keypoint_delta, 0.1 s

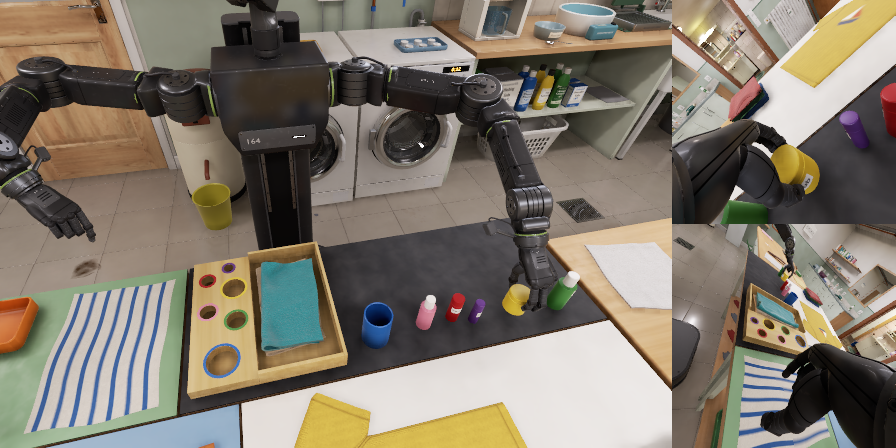R -519 542 538, 0 100 0, 93 0 -37, 33, tips 13 8 104, 13 70 105, 6 37 62, -8 34 55, -18 33 50. L 405 648 470, 0 100 0, -25 0 97, 42, tips 13 -13 104, 20 -67 105, 5 -67 105, -8 -33 49, -18 -34 44. Base. Camera 715, 1 69 73, 100 -2 0

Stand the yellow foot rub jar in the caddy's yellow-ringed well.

R500500500504500498495500502t500499500i500500500m500500500l500500500 L500481500503500486496500515t500484497i499507499m500509498r500499499l500500500 B500500500
